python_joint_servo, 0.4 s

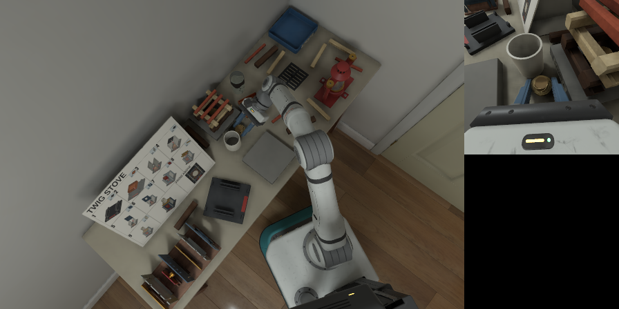R joints 7 39 90 47 80 48, 607 95 19, -19 74 -64, 97 25 0, 40. Torso joints 302. Camera 142 218 1340, 28 -4 -96, -42 -90 -9
arm.servo_j([0.119, 0.673, 1.562, 0.812, 1.394, 0.838])
arm.gripper.move(0.040)
torso.move(0.302)

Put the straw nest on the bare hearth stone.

arm.servo_j([0.136, 0.620, 1.570, 0.814, 1.408, 0.864])
arm.gripper.move(0.038)
